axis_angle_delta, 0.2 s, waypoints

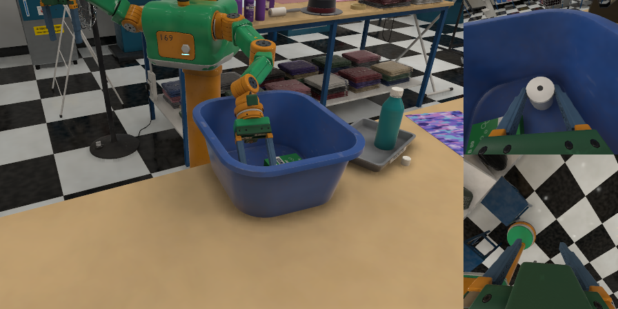R 346 -252 239, 0 0 -100, 0 -100 0, 80. L 599 417 53, 69 38 -62, 48 -88 -1, 54. Camera 1315 581 553, -81 -26 -52, -31 95 1

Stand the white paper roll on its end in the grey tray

right position: 0.0 0.0 0.0
left position: -0.7 0.5 2.4; rotation: -0.05 0.13 0.99 0.5; gripper: 4.4
